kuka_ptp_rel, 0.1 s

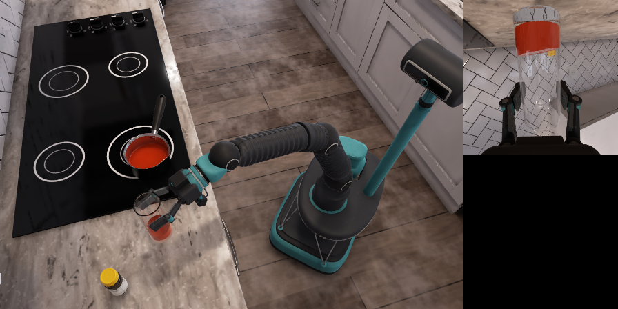R joints 30 21 51 10 32 -4, 734 -368 1078, 88 -41 -24, 44 89 9, 61. Torso joints 147. Camera 952 -14 1821, -51 -29 -81, -49 87 0

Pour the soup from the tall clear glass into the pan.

PTP_REL {A1 1.67, A2 -0.95, A3 0.72, A4 3.03, A5 1.54, A6 1.10}
GRIP(51.4)
